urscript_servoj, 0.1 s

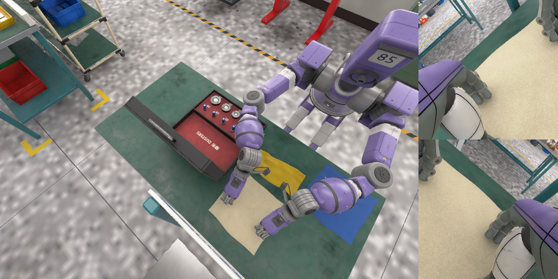R joints 117 19 -71 59 56 -67 31, 742 -92 19, 0 0 -100, 99 14 0, 64, tips 15 7 124, 21 86 126, 4 86 125, -13 87 122. L joints 121 17 -79 53 65 -61 27, 750 76 18, 0 0 -100, -98 21 0, 63, tips 15 -7 125, 21 -86 125, 4 -86 125, -13 -87 122. Torso joints 266. Base. Camera 948 -50 919, -33 -30 -89, -66 75 -1
servoj([2.0452, 0.3390, -1.2380, 1.0276, 0.9742, -1.1626, 0.5477]) # right
rq_move(85) # right
set_thumb([0.015, 0.007, 0.124]) # right
set_index([0.021, 0.086, 0.126]) # right
set_middle([0.004, 0.086, 0.125]) # right
set_ring([-0.013, 0.087, 0.122]) # right
servoj([2.1195, 0.2981, -1.3823, 0.9299, 1.1368, -1.0614, 0.4635]) # left
rq_move(86) # left
set_thumb([0.015, -0.007, 0.125]) # left
set_index([0.021, -0.086, 0.125]) # left
set_middle([0.004, -0.086, 0.125]) # left
set_ring([-0.013, -0.087, 0.122]) # left
set_torso([0.266])
set_base([0.000, 0.000, 0.0000])

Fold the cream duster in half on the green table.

servoj([2.0401, 0.3390, -1.2387, 1.0275, 0.9711, -1.1582, 0.5492]) # right
rq_move(86) # right
set_middle([0.004, 0.085, 0.125]) # right
servoj([2.1145, 0.2980, -1.3828, 0.9295, 1.1339, -1.0572, 0.4648]) # left
set_thumb([0.015, -0.008, 0.124]) # left
set_ring([-0.013, -0.086, 0.122]) # left
set_base([0.000, 0.000, 0.0001])
